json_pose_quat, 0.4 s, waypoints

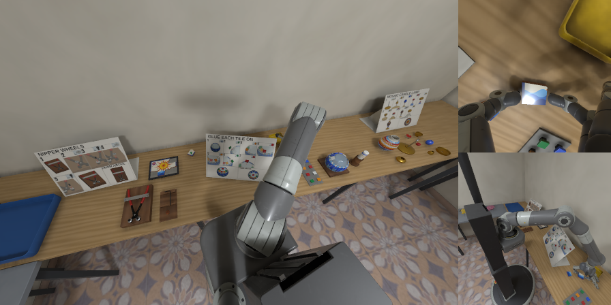R 455 -525 13, 0 0 -100, 31 -95 0, 47, tips 0 -36 158, 30 124 157, 0 34 160, -30 125 157. Base. Head -25 53. Camera 8 124 922, 55 -26 -79, -42 -91 0
{"arm": {"position": [0.455, -0.525, 0.013], "rotation": [0.000, 0.988, 0.157, 0.000], "gripper": 0.047, "thumb": [0.000, -0.036, 0.158], "index": [0.030, 0.124, 0.157], "middle": [0.000, 0.034, 0.160], "ring": [-0.030, 0.125, 0.157]}, "base": [0.000, 0.000, 0.000], "head": [-0.436, 0.917]}

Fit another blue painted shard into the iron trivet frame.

{"arm": {"position": [0.455, -0.525, 0.010]}, "head": [-0.434, 0.917]}
